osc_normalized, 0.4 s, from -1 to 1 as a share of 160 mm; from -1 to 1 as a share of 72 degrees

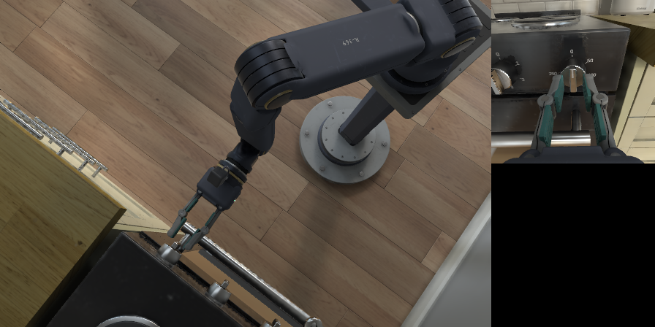R 640 -41 943, 98 20 0, 20 -98 0, 26. Camera 554 46 1764, -11 -14 -98, -75 66 -1

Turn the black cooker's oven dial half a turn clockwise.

[0.066, 0.014, 0.000, 0.000, -0.003, 0.001, 0.99]
